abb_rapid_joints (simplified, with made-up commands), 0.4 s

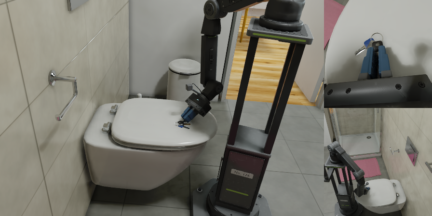R joints 35 111 77 98 53 -11, 273 -8 22, 48 63 -62, 80 -60 0, 7. Camera 69 1002 668, 26 -82 -51, -94 -33 5
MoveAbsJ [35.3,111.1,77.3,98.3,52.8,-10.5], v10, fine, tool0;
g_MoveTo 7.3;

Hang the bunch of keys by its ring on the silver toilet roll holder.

MoveAbsJ [35.2,109.1,80.0,99.1,52.9,-11.6], v30, fine, tool0;
g_MoveTo 0.0;
